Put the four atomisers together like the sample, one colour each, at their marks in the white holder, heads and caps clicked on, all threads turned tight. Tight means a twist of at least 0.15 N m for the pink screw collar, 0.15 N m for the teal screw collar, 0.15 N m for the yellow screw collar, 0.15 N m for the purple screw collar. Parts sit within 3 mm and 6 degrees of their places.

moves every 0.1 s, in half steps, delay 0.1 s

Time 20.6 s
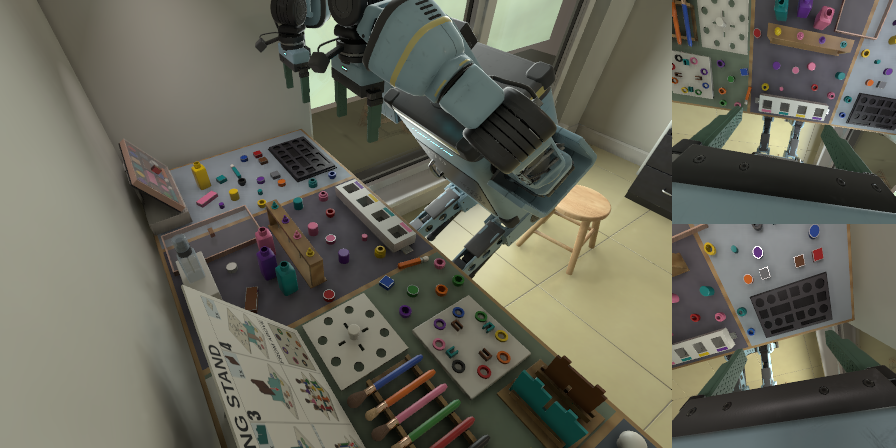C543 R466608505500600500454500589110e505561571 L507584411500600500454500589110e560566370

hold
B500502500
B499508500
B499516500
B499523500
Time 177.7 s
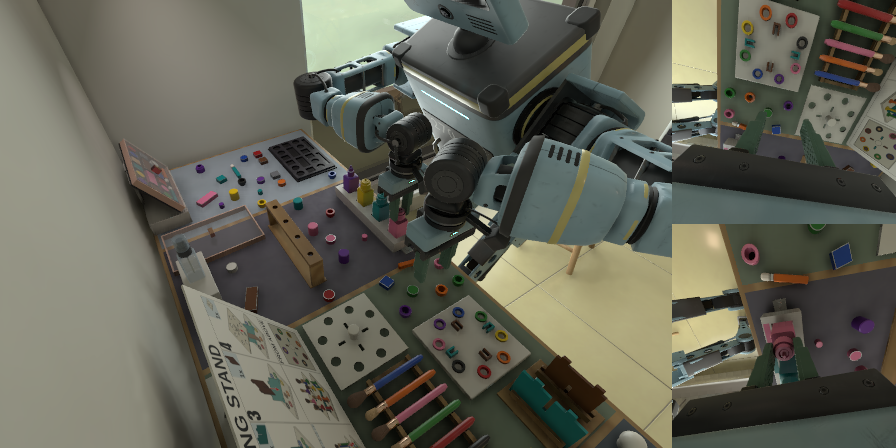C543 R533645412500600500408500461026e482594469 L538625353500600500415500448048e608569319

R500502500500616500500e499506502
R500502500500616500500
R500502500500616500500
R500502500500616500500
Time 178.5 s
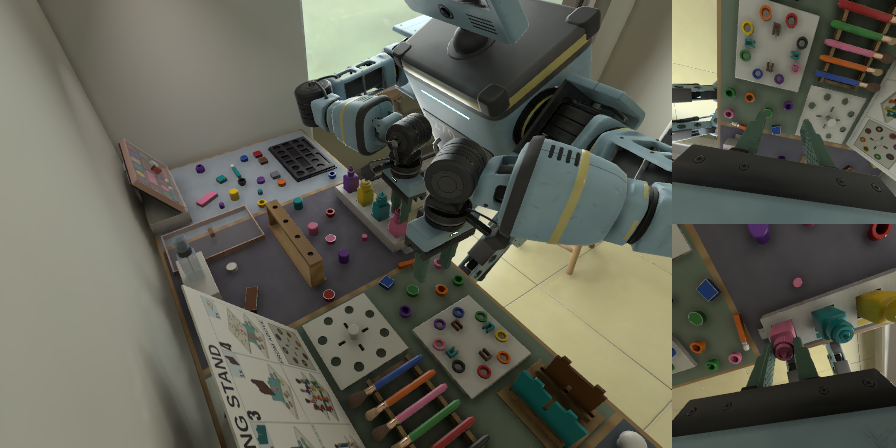C543 R533645412500600500467500595026e482598470 L539625353500600500415500448048e608569319

R498504499500616500500
R500504500499590502500
R500502500499544502500
hold
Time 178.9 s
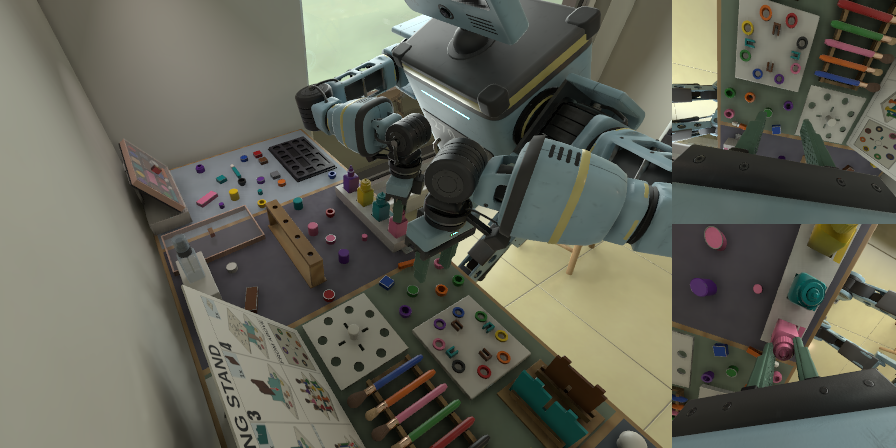C543 R533645412500600500544500590026e483601470 L539625353500600500415500448048e608569319

hold
R498502499500498500511
hold
R500502500
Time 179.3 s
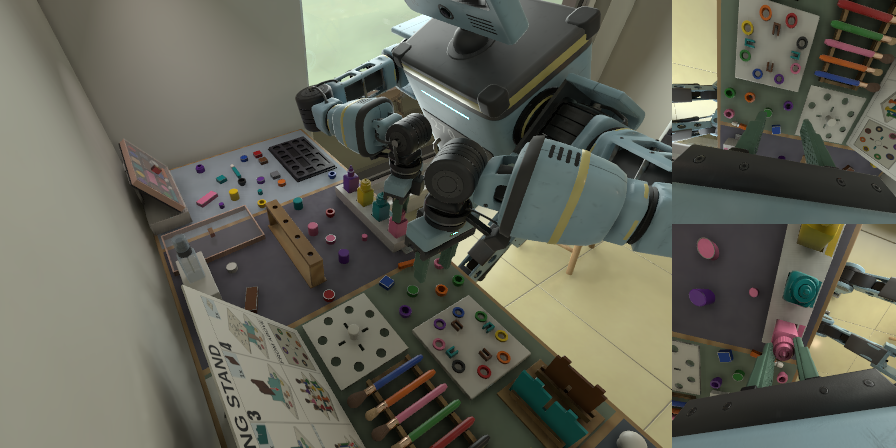C543 R533645412500600500549500587033e483601470 L539625353500600500415500448048e608569319

hold
R500500500500492500500
R500500500500452500500e498486499
R500500500500408500500
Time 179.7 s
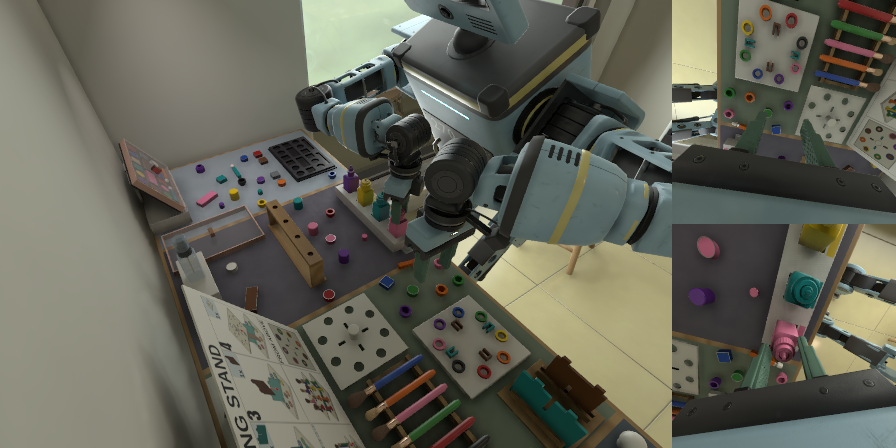C543 R533646412500600500547500588037e483601470 L539625353500600500415500448048e608569319

R500498500500388500500
R500500500500386500500
R500500500500384500500e498484499
R500500500500384500500
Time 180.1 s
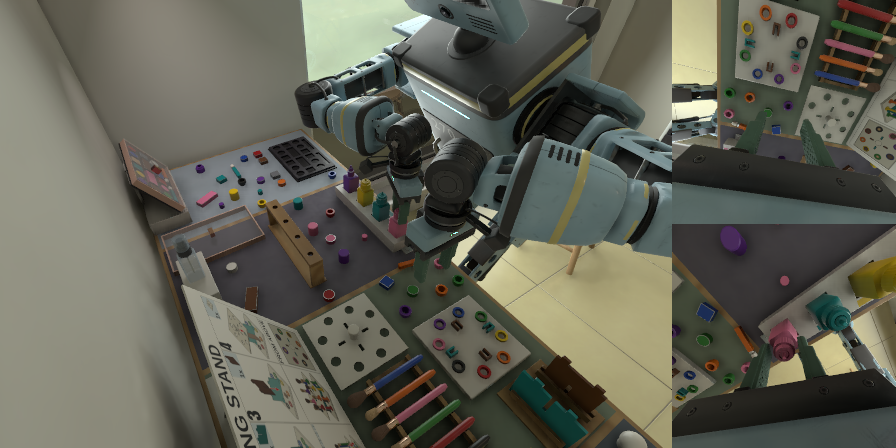C543 R533645412500600500473500596037e483598470 L539625353500600500415500448048e608569319

R500500500500384500500
R500500500500386500500
R500498500500384500500
R500500500500384500500e498486499
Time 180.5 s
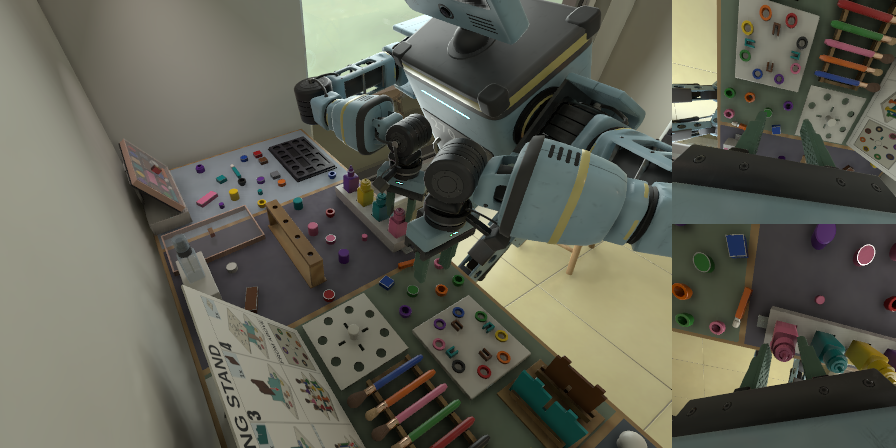C543 R533645412500600500409500541037e482596470 L539625353500600500415500448048e608569319

R500500500500384500500
R500500500500384500500
R500500500500384500500
R500500500500384500500e501488498
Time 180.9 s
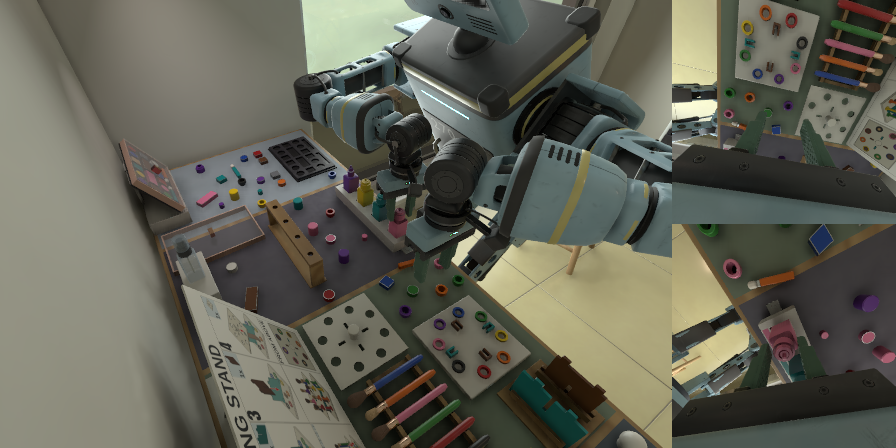C543 R533645412500600500410500457037e482594470 L539625353500600500415500448048e608569319

R500500500500384500500
R500500500500384500500
R500500500500384500500
R500500500500384500500e501488498
